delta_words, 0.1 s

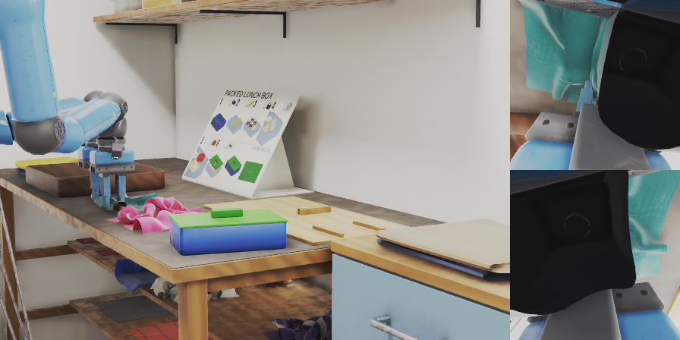R -339 327 1945, 0 100 0, 88 0 47, 25. L -389 327 2050, 0 100 0, -88 0 -47, 13. Base. Camera 344, 0 13 99, 100 1 0

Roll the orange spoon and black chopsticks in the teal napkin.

R right 0 open 13 L right 0 open 13 B500500500
